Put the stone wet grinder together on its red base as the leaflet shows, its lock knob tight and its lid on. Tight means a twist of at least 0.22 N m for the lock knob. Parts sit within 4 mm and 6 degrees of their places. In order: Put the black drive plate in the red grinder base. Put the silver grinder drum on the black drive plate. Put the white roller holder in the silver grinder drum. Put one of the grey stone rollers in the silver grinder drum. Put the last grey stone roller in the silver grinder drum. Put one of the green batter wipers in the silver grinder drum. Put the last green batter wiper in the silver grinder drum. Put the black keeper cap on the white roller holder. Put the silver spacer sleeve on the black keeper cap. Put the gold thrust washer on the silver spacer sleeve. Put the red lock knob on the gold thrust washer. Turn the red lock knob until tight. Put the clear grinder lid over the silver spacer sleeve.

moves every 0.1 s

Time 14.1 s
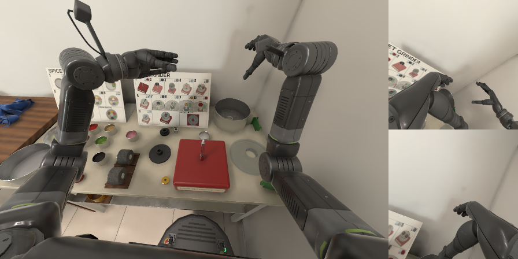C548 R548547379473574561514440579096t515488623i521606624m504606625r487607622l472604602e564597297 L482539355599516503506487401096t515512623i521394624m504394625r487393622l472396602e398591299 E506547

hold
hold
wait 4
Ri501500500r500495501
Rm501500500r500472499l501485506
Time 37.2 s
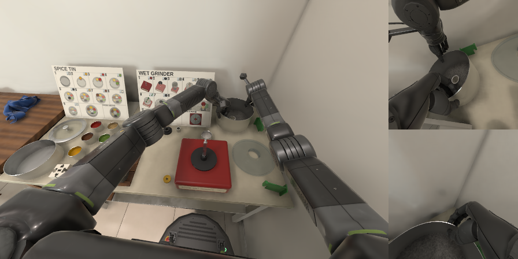C549 R577622408483594530588500548005t516537624i524557625m506555626r490541566l479539560e567584302 L533622385500600500412500452006t515463624i524441625m506444625r490460566l479461559e457574319 E507547

Rt499504500i500495500m500494500 Li500504500m500505500
Rt499505500i500495500m500499499 Lt500495500i500504500m500505500
Rt500503500i500495500 Lt500500499i500504500m500501499
Rt502514494i498494497m499491495r500500499l500500499 Lt500500499i500504500m500500499
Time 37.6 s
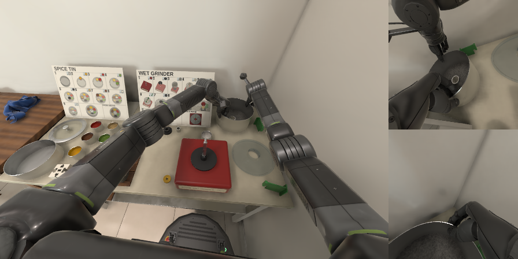C549 R577622408483594530588500548000t515539625i524553626m506555626r490541566l479539560e567584302 L533622385500600500412500452001t515461625i524445625m507446626r490460566l479461559e457574319 E507547

Rt504528486i496487493m499484491r500500497l501500497 Lt500496499i499501500m500503499
Rt505533482i496485491m499482490 Lt502482494i498506497m499510496r500500499l500500499
Rt504526487i497488494m500486492r500500497 Lt504468486i496513494m498516492r500500497l500500497
Rt505529485i496487494m501484492r500500497l501500497 Lt506460477i496518491m497520488l501500497
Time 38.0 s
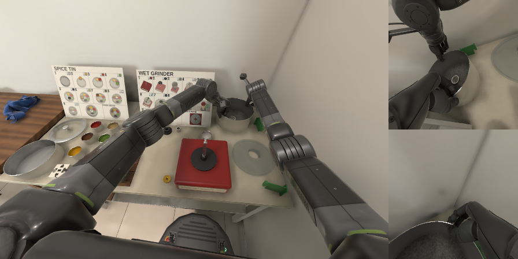C549 R577622408483594530588500548000t515541624i525552625m504552625r490540563l479539557e567584302 L533622385500600500412500452000t515459624i523447625m507447626r490460564l479461558e457574319 E507547

Rt504529485 Lr500500497
Rt505530484i496485493m500483491r500500497 L499498499t505462478r500500497l501499498
R499496499t505534481i496483492m499481489r500500497l500500498 L499497500l501500498
R499494499t505535479i495483491m499481488l500500498 L499495500i500518491m497520487r500500497l500500498
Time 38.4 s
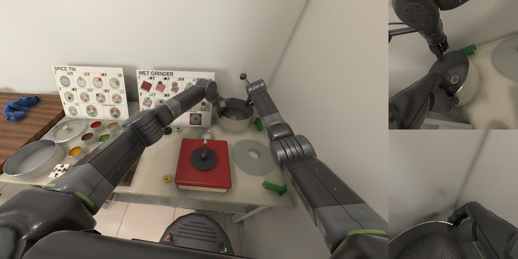C549 R577622408483594530588500548000t516541624i524552625m506552625r490540559l479539554e567584302 L533622385500600500412500452000t515459624i519447625m507448626r490460561l479460555e457574319 E507547

R499491499t505536479r500501497 L499492499r500500497l500500498
R499489499l500501498 L499489499
R499486498 L499487498i498517491r500499497l500499498
R499487498 L499488497
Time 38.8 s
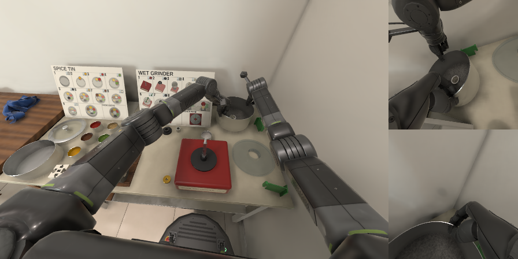C549 R577620408483594530588500548000t515541624i521552624m505552625r491541557l479540552e567584301 L533620385500600500412500452000t515459624i521447625m507448626r491459558l479460553e456573319 E507547

R499489497r499501499l500501499 L499489497
Lt505462478r499499499l500499499
hold
hold
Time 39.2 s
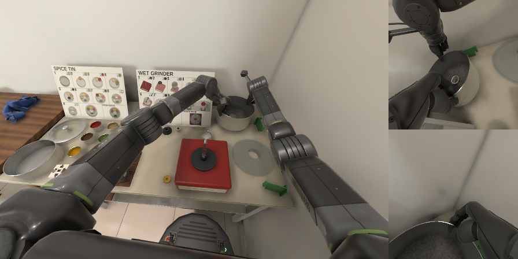C549 R577619408483594530588500548000t515541624i521552624m505552625r490542556l478541551e568583302 L533619385500600500412500452000t514459624i520447624m506448626r490458557l478459551e456573319 E507547

R498485497 L498487498r500498499
R498474496 L497476496
R496462494 L496463494
R495457492 L495457492
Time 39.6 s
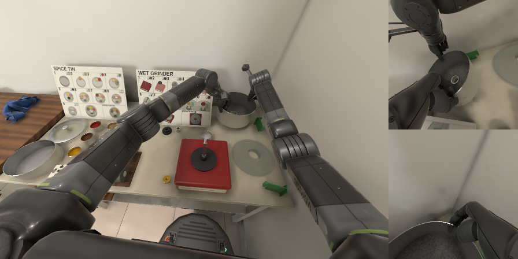C549 R576609407484594530588500548000t515541624i521552624m505552625r490542556l478541551e568582302 L532610383500600500412500452000t514459624i520447624m506448626r490457556l478459551e454570320 E507547

R494452490 L494452491
R494451489e505484504 L494451490
R494450489t505536479m499481489r500501500l500501500 L493451489t504463478
R494450488 L493450489e493476503
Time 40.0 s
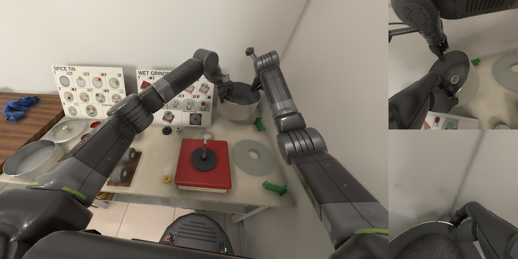C549 R574591403484594530588500548000t515541624i521552624m506552625r490542556l478542551e571577303 L530592380500600500412500452000t514458624i520447624m506448626r490457556l478459551e450563322 E507547

R493450488 L492450488e494475503
R492451487 L492450488e496475502
R492450487 L492451488e497475501
R492451488 L492452488
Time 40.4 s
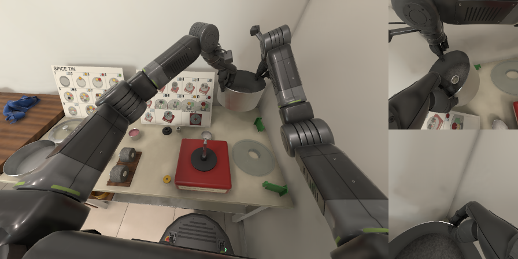C549 R572573399483594530588500547000t515541624i521552624m506552626r490543556l478542551e571570305 L528574376500600500412500452000t514458624i520447624m506447626r490457556l478459551e447554323 E507547

R493456489 L493456489
R494462489 L493462490
R495470491 L495471492
R496477493 L496478494
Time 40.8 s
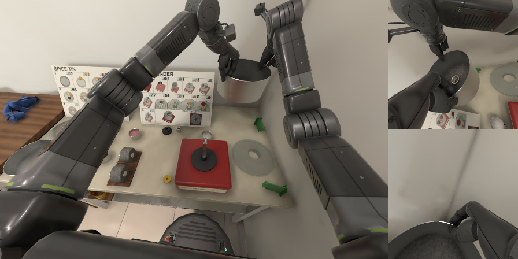C549 R570561396483594530588500548000t515541624i521552624m506552626r490543556l478542551e570563307 L526561373500600500412500452000t514458624i520447624m506447626r490457556l478459551e446547323 E507547

R498487496 L497487496t503463479m498521487
hold
R499496498
R499496498t504536479i498484492
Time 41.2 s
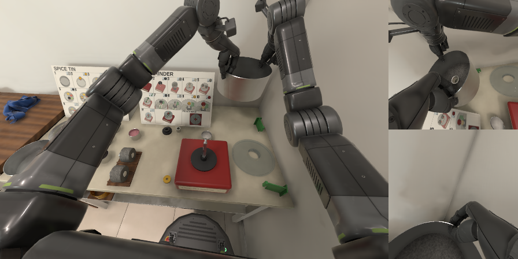C549 R569559396483594530588500548000t515541624i521552624m506552626r490543556l478542551e569561307 L526559373500600500412500452000t514458624i520447624m506447626r490457556l478459551e446545323 E507547

hold
Ri497485493
Ri495488494
R499496497i494489495
